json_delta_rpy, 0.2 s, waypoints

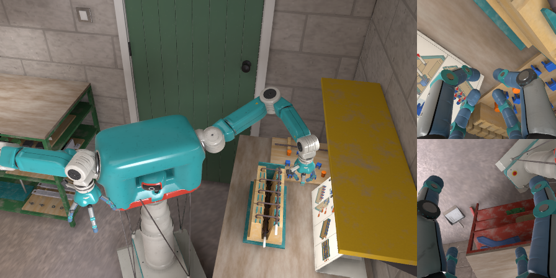R 323 -269 289, 0 0 -100, 0 100 0, 126, tips 0 -73 123, 72 0 123, 0 72 123, -72 0 123. L 299 604 132, -6 12 -99, -56 -83 -6, 28, tips 0 21 123, 20 0 123, 0 -21 123, -20 0 123. Base. Camera 1246 -217 1287, -73 29 -62, 36 93 1

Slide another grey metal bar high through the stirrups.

{"right": {"position": {"x": -0.1, "y": 0.1, "z": -0.1}, "rotation": {"roll": 0.0, "pitch": -0.1, "yaw": 0.0}, "ring": {"ring_x": 0.1, "ring_y": 0.0, "ring_z": 0.0}}, "left": {"position": {"x": -38.5, "y": 36.5, "z": -10.2}, "rotation": {"roll": 0.2, "pitch": -0.9, "yaw": 7.5}, "thumb": {"thumb_x": 0.0, "thumb_y": 0.1, "thumb_z": 0.0}, "index": {"index_x": 0.1, "index_y": 0.0, "index_z": 0.0}, "middle": {"middle_x": 0.0, "middle_y": -0.1, "middle_z": 0.0}, "ring": {"ring_x": -0.1, "ring_y": 0.0, "ring_z": 0.0}}, "base": {"forward": -0.3, "left": 0.0, "turn_left": 0.0}}
